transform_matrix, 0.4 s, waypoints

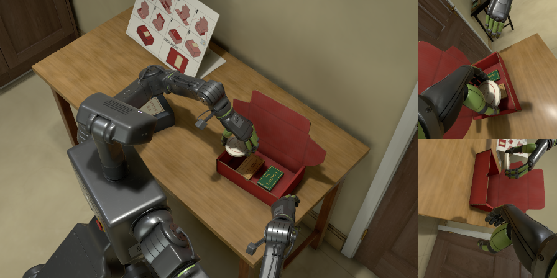R 437 -269 109, 60 -14 -79, 24 97 1, 50, tips 15 14 124, 21 79 125, 4 79 125, -12 80 122, -27 82 109. L 424 18 145, -1 1 -100, -52 85 1, 71, tips 15 0 125, 21 -84 125, 4 -88 125, -12 -85 122, -27 -85 109. Base. Camera -154 -780 1497, 31 52 -80, 85 -52 -1
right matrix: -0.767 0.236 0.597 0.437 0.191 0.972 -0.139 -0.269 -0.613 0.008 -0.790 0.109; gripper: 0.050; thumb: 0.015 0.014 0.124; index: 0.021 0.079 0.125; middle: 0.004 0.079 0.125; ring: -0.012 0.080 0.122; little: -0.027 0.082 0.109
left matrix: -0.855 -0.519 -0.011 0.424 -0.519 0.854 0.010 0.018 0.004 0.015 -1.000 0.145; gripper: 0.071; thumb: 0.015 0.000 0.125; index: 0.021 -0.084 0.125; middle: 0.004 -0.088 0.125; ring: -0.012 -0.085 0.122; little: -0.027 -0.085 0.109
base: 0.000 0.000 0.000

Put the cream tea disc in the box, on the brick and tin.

right matrix: -0.767 0.236 0.597 0.437 0.191 0.972 -0.138 -0.269 -0.613 0.009 -0.790 0.109; gripper: 0.049; thumb: 0.016 0.014 0.124; index: 0.021 0.078 0.125; middle: 0.004 0.078 0.125; ring: -0.012 0.080 0.121
left matrix: -0.938 -0.345 -0.006 0.472 -0.345 0.938 -0.002 -0.033 0.007 0.000 -1.000 0.100; gripper: 0.056; thumb: 0.013 -0.019 0.125; index: 0.020 -0.072 0.124; middle: 0.005 -0.084 0.125; ring: -0.013 -0.082 0.121
